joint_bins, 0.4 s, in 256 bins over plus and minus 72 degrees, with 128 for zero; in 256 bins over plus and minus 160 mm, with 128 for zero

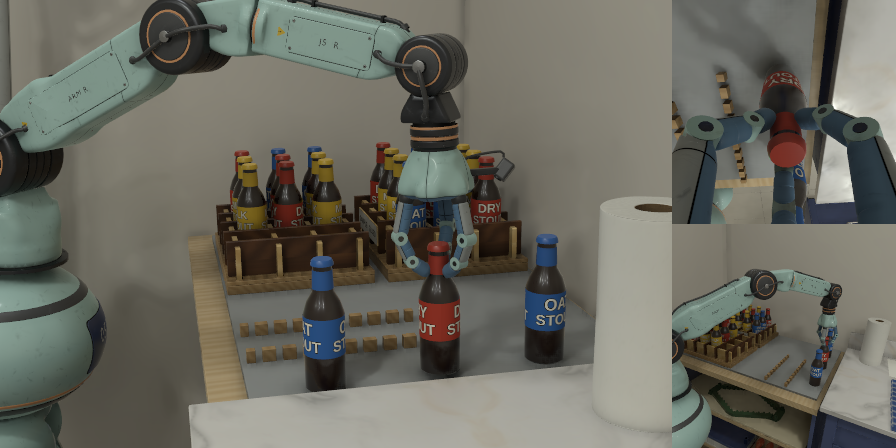R joints 35 52 46 1 76 86, 555 -396 157, 2 -5 -100, -51 -86 3, 19, tips 0 -16 145, 15 10 145, -16 9 145. Torso joints 316. Base. Camera 226 -1505 511, 17 95 -25, 98 -18 -3

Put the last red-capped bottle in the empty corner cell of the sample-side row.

122 111 149 127 123 134 33 128 128 128 128 128 128 128 128 128 128 128 128 128
